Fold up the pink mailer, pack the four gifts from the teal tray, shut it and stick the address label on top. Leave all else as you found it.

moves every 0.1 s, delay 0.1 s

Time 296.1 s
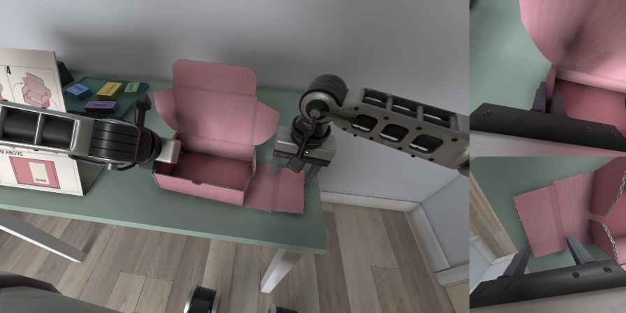C549 R534601324493600502403492524071e597547281 L463599342514578560597501476009e390527296 E512550

R487477502503500514500
R481477503503499514500
R480479502503499511461
R498486493
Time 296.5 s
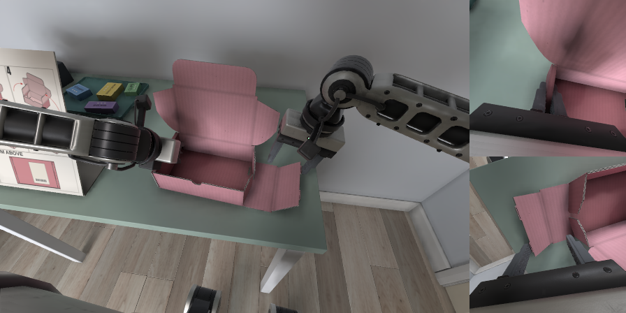C549 R529591325477597507406476524062e600546279 L463599342514578560597501476009e390527296 E512550

R519495480500500501460
R532504473499500498483
R531509471499500497486
R526516474499500496500
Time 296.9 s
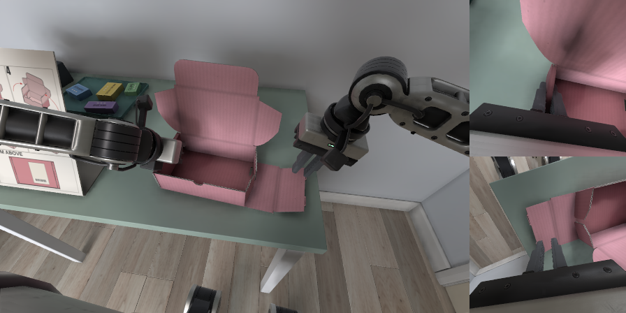C549 R539591315478597506405477523007e610546270 L463599341515579560597500476009e391527296 E512550

R521522480498500495500
R512530489
R504533496
R501522499500500499500
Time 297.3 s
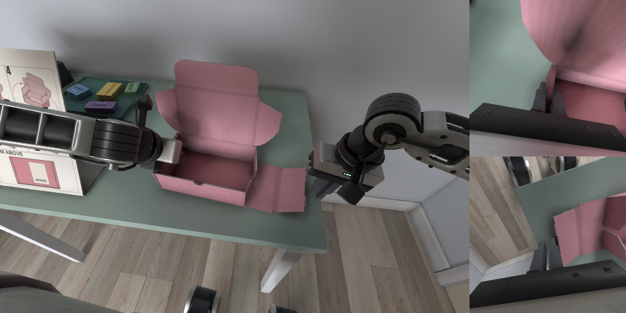C549 R545603309483598504405482524007e613549264 L463599341515579560597500476009e391527296 E512550

R500507500500500499503
R499500500500500500503
hold
R500500500500500500497
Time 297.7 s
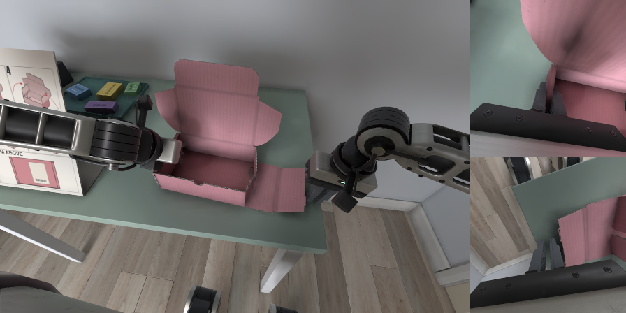C549 R545605309483598504404483524010e613550264 L463599341515579560597500476009e391527296 E512550

hold
hold
hold
R494499501501500503500
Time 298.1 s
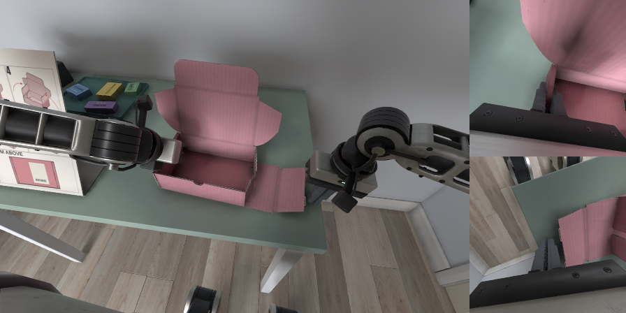C549 R545605309483598504404483524003e613550264 L463599341515579560597500476009e391527296 E512550

R489496503502500506508
R486487503502500510500
R485478504503500513518
R480476505504500515500
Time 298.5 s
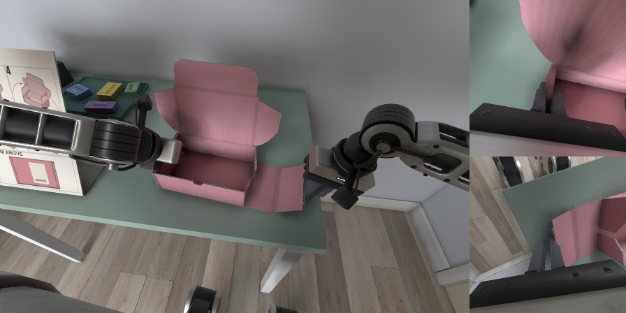C549 R540600310470595508408469523029e614550262 L463599341514578560597501476009e390527296 E512550

R475479505504500516518
R474484506504500518500
R474489506504499518514
R472494507505500518500
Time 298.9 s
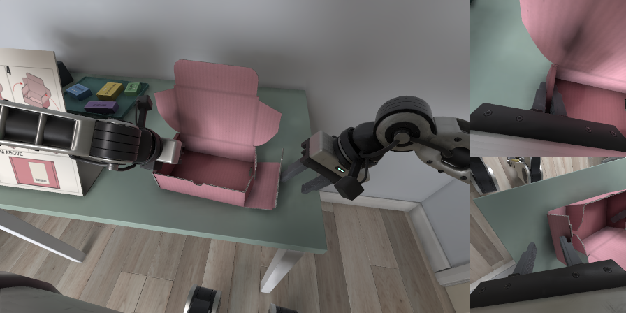C549 R529593313448584513418446520061e614553260 L463599341515579560597501476009e391527296 E512550

R468497508505500517500
R463500509503500512500e487512510
R461500510502500505488
R467500509502500495500
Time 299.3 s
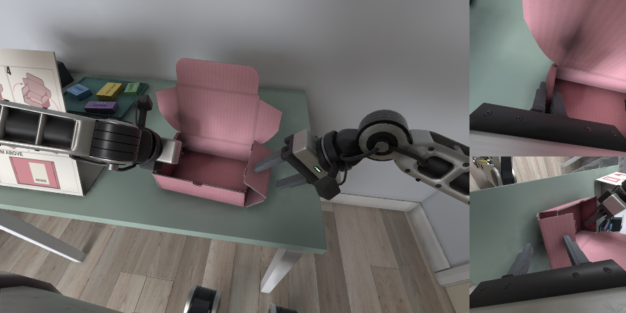C549 R514592317434573518429431517061e608558264 L463599341515578560597501475009e391527296 E512550

R477501507503500488484
R487503506505501484500
R493505506505502482500
R497505506505503482500
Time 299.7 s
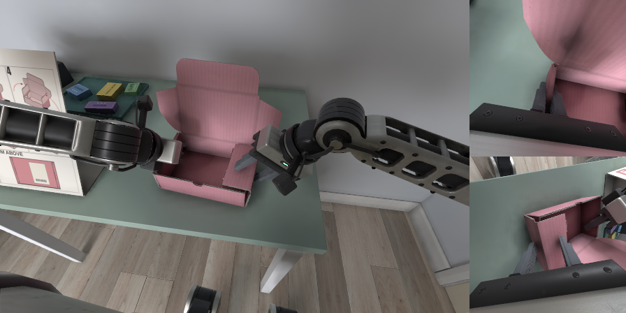C549 R507593319451584523416447514045e599555276 L463599341515578560597501476009e391527296 E512550

R498505506506503482500
R499506506507503483500
R500506507507504483497
R501507507507505483500
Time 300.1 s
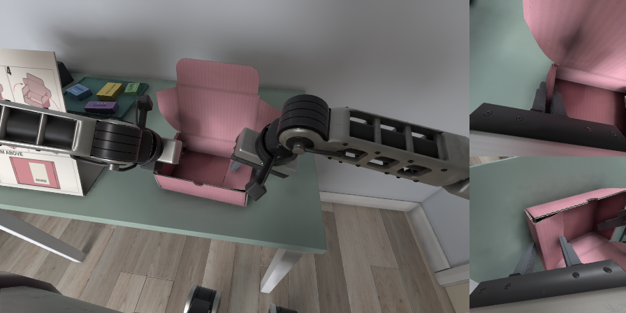C549 R506595322475591533406469515042e589551284 L463599341514578560597501476009e391527296 E512550

R501506507509505484497
R502507507510505485500
R503507508510505486492
R505508509511505487500
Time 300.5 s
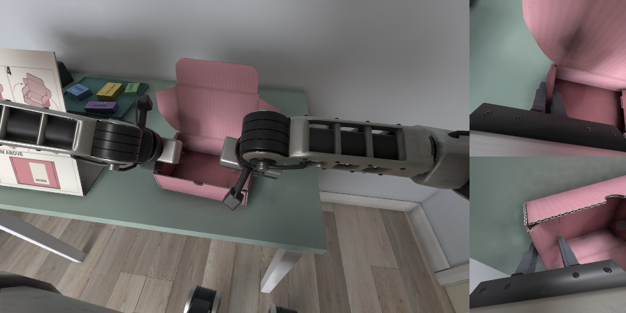C549 R507597325499589546403489519032e580549290 L463600342514579560597501477009e391527297 E512550

R506508510512505488485
R509506513511504491500
R510505515509502494500
R510505512
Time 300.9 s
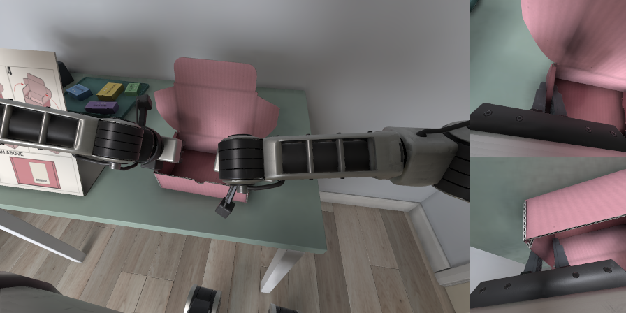C549 R510598329513580559403499523020e575548292 L463600342512579561598501480009e392527297 E512550

R507505507502502498497
hold
R504504503500501499500
hold
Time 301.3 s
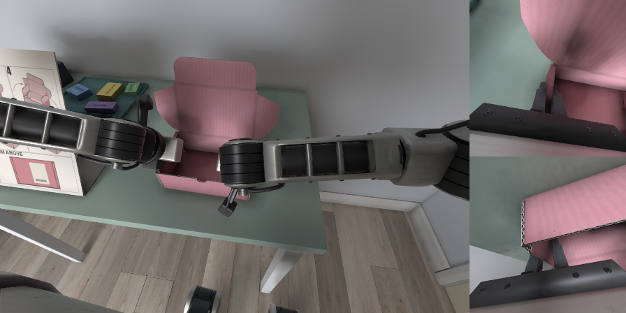C549 R511599330514579560403499523018e575548291 L463600342511579561598501480009e392527298 E512550

hold
hold
hold
hold
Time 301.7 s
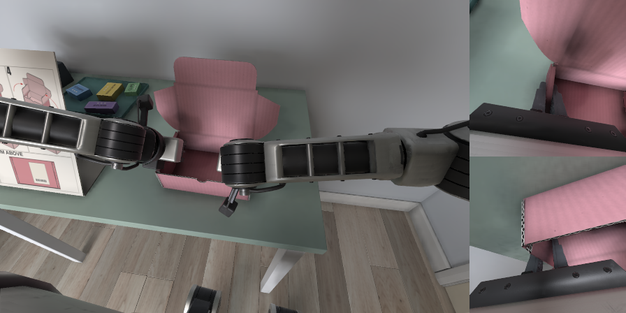C549 R511599330513579560403499523018e575548291 L463599342511579561598501480009e392527298 E512550

hold
R504503507
R505503512500501499505
R506503515
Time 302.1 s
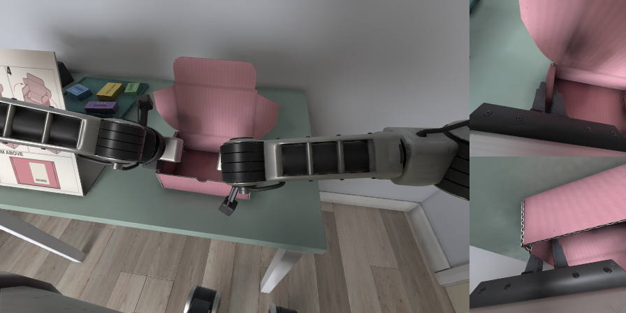C549 R511599332514579560403499523023e575547292 L463600342511579561598501480009e392527298 E512550

R506503513500501499495
R504500505503501499500
R503500499507501498494
R502500495508501497500e496494503
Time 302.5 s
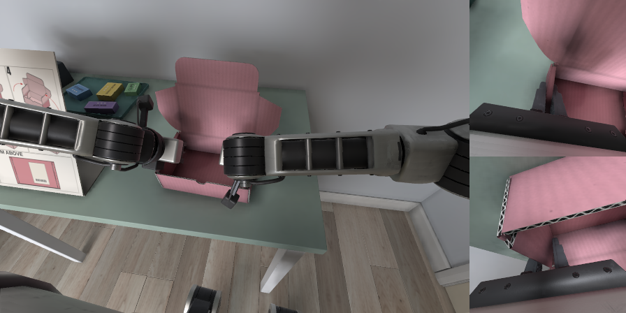C549 R512599334515576564403499523017e575547291 L464599342514578561597501477009e391527297 E512550

R502500494508501497500e493492504
hold
R502501498502501499496
hold
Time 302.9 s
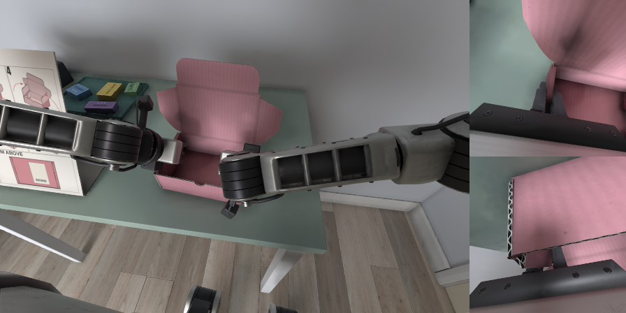C549 R512599332517570569403499524015e574545292 L464599341515578560597500476009e391527297 E512550

hold
R501500500
R501500500499501500493
R501500500499500500493
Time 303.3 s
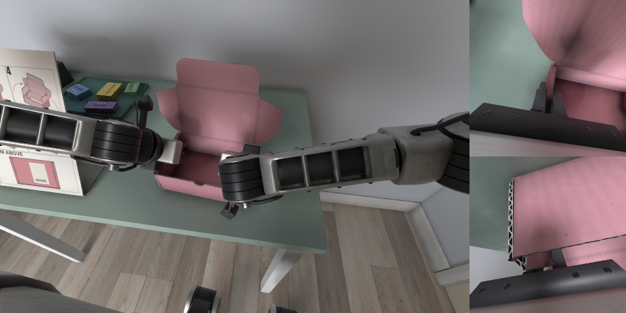C549 R512599332517570569403499524012e574545292 L464600341515579560597500476009e391527296 E512550

R501501500500500499494
R501501500500501499494
R501500500500501500495
R501500500500501500495
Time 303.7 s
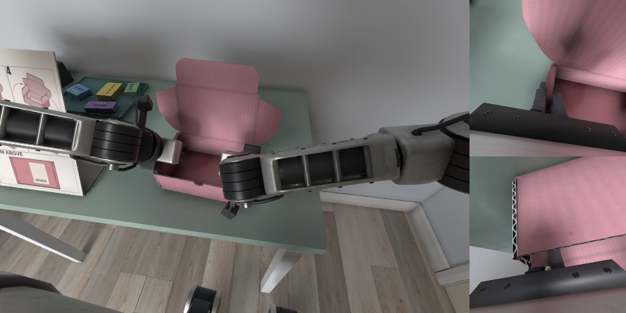C549 R513599332516570569403499524010e574545292 L464599341515579560597500476009e391527296 E512550

R501500500500501499495
R500500500
hold
hold
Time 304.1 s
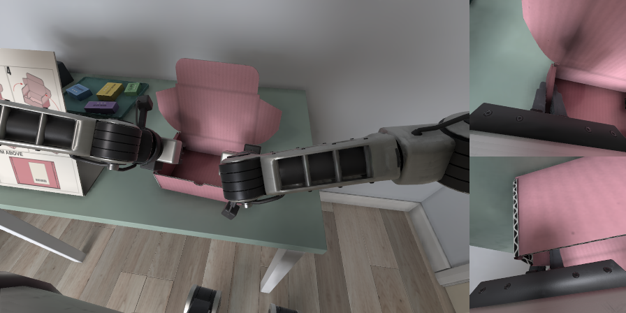C549 R513599332517570569403500524008e574545292 L463599341515579560597501476009e391527296 E512550

hold
hold
hold
hold
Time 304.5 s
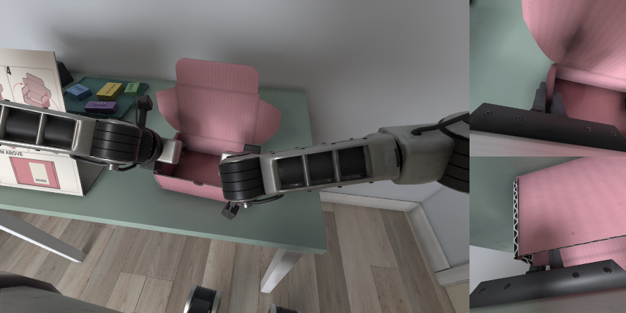C549 R513599332517570569403500524008e574545292 L463599341515579560597501476009e391527296 E512550

hold
R501504499500500497507
R501509498499500494500e488495504
R502513497499500491500e484495505
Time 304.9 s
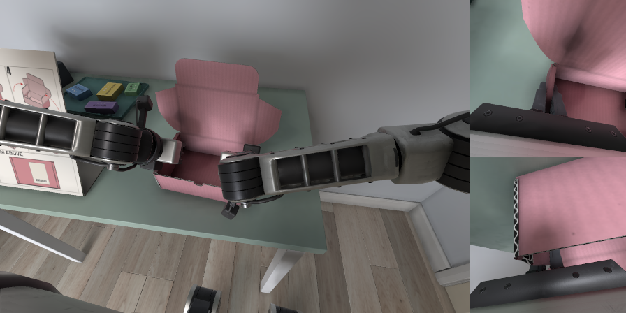C549 R513600332518570569403503523009e573544293 L463600341514579560597501476009e391527297 E512550

R502517497499501490507e482499504
R502519496498501492507e484500503
R502520496497501495507e488501502
R502519496497501496507e490504501
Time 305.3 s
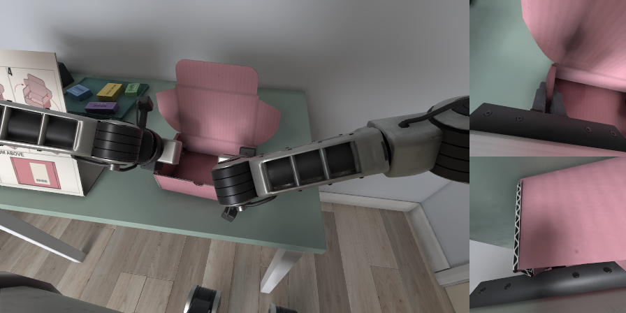C549 R513601333523568569403509523012e569541295 L463600342514579560597501476009e391527297 E512550

R502517497498501496510e491504501
Re492503501
R501513498
R501513498e492501501
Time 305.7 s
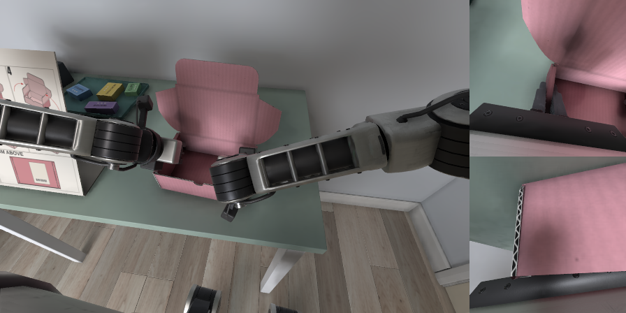C549 R513602332524571566403511523022e568539295 L463599342514579560597501476009e391527297 E512550

R501514498e490498502
hold
R501515499
R501515499
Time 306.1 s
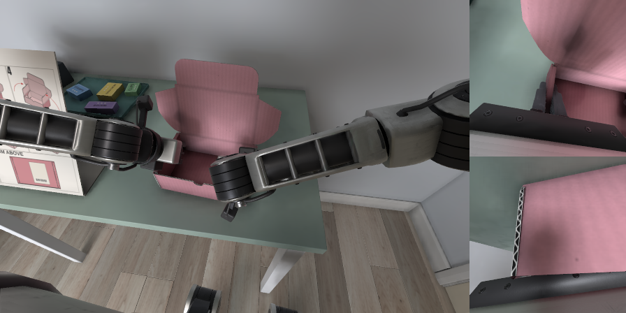C549 R513602332524571566403511523022e567537296 L463599342514579560597501476009e391527297 E512550

hold
R501515499
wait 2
R499509497501501502500
R497503495498501506500
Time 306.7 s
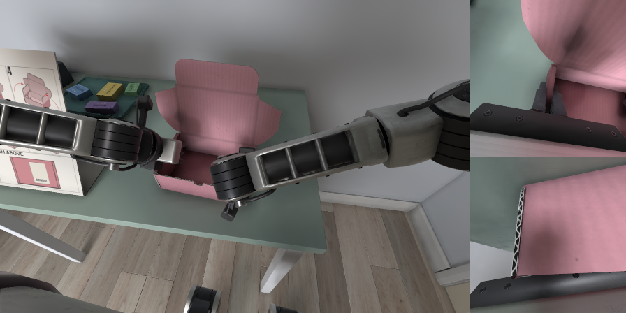C549 R513602331522574564403509523022e569537295 L463599341514579560597501476009e391527297 E512550

R496495494498501508500
R495487493498500508503
R495475486499500505500
R496465478500501502500
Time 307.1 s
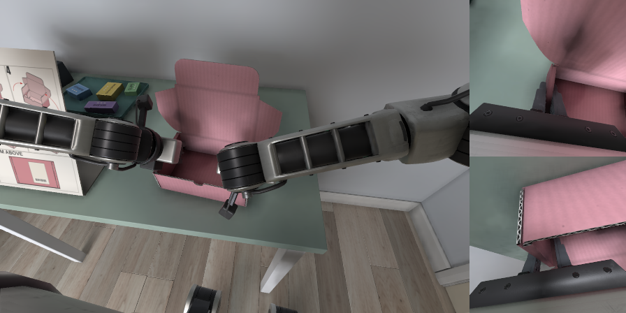C549 R511597327514579560403500524025e573534295 L463599341515579560597501476009e391526296 E512550

R498463475499504506500
R502467477498509513505
R507473482496514520500
R510478485495518526500
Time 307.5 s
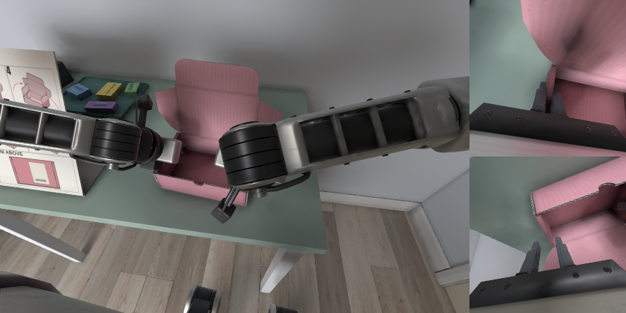C549 R512582318507582556408483535030e580530293 L463599341515579560597500476009e391527296 E512550

R512482487493520528500
R513485489492521527504
R512486490489522525500
R512488490486522523500
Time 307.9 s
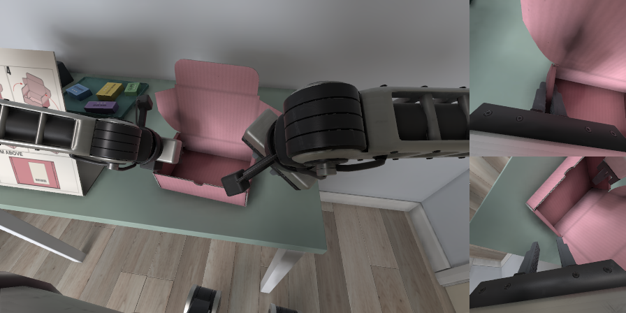C549 R517575312489588547436457564034e595535285 L463599341515579560597500476009e391527296 E512550

R513490491484523521500
R512491491483523520503
R512491491482522520500
R512492492481522519500
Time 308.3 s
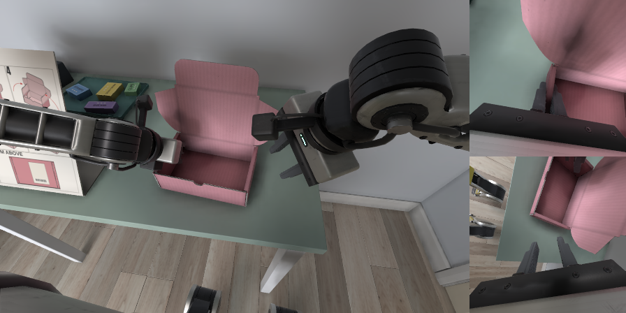C549 R522570308473591531476463590037e605540277 L463599341515579560597500476009e391527296 E512550

R512492492480522519500
R511491493479521519503
R512491493479521518500
R511491494481520517500
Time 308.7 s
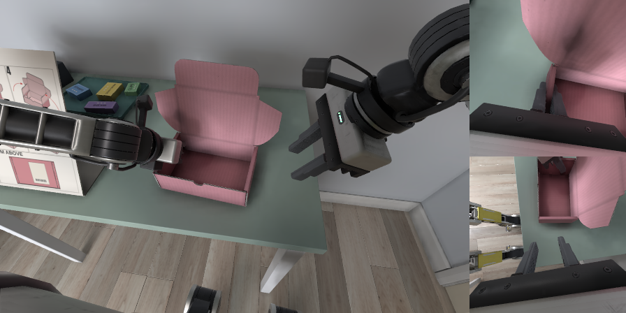C549 R527566305455588514515491599040e612543267 L463599341515579560597500476009e391527296 E512550

R506494496489513511500
hold
hold
R500501500
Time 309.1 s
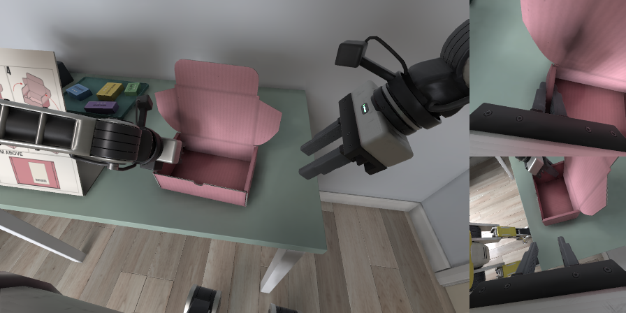C549 R529565304448585511526503596040e615544263 L463599341515579560597500476009e391527296 E512550

hold
hold
R516498502502498501500 L499500502500506500500
R531496504504496502500 L498500505500512500500
R538494505505495502500 L497499505500514500500
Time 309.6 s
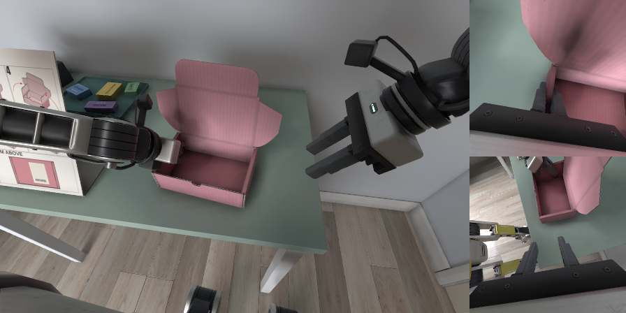C549 R535564305447584513523500597040e619544257 L463599342520579558595500467009e389526294 E512550

R537494505506495502500 L496500505500514500500e487503484
R537494505506495502500 L496501505500514500500
R537495505506496502500 L497501504500514500500
R538495505505496502500 L497500505500515501500e493500491
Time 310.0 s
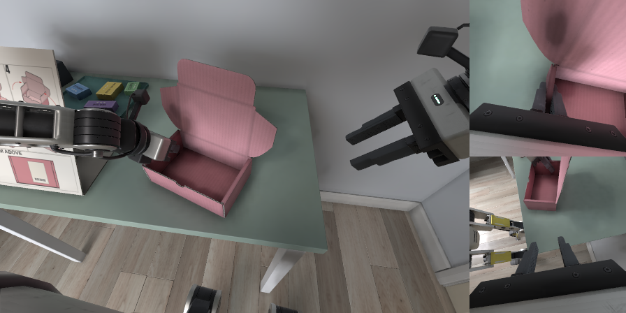C549 R551561307443581516517492598040e625542245 L462599344532579553586500448009e384526288 E512550

R538495505505495502500 L497500504500514501500e495500493
R537494505506495502500 L498500503500508500500e497499496
R534495505505496502500 L499500501500503500513
R521497503503497501500 L499500500500500500500
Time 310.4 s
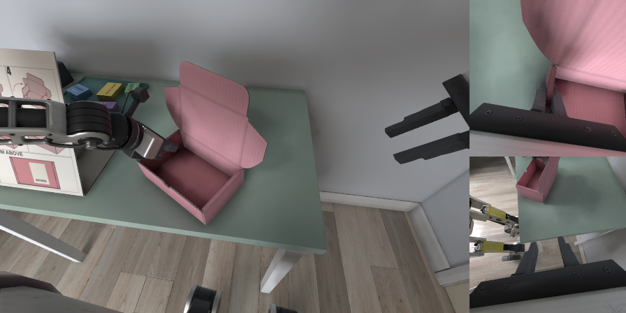C549 R567559309439577519511485598040e627539236 L461599346538579548578500437014e383526286 E512550

R507499501 L497497499500499500510
L491482491
L484464484500497501512
L481454487497490501500
